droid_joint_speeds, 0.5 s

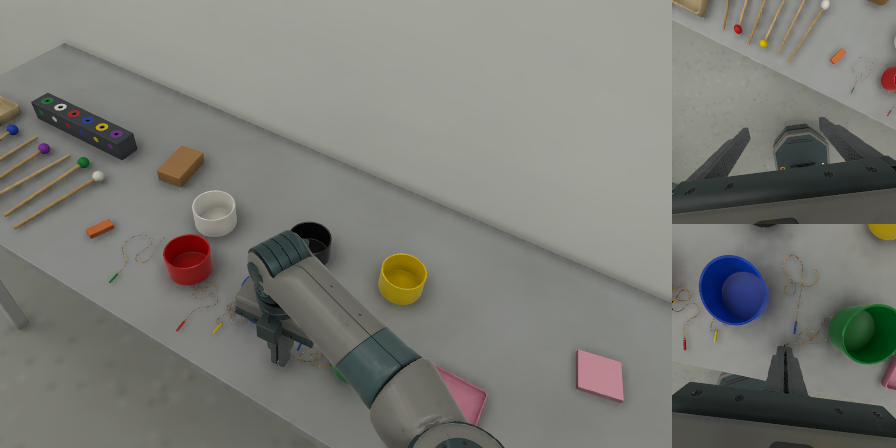R joints 116 79 -120 114 92 -83 63, 481 -493 827, 1 1 -100, -48 -88 -1, 3. L joints 113 20 -94 81 -70 97 -119, 644 79 1038, 0 0 -100, 0 -100 0, 128. Torso joints 573. Camera 54 -502 1630, 67 -10 -74, -7 -100 7

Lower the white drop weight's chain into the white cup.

[0.29, 0.16, 0.38, -0.10, 0.24, -0.37, -0.17, 1.00, 0.00, 0.00, 0.00, 0.00, 0.00, 0.00, 0.00, 0.00, 0.000]
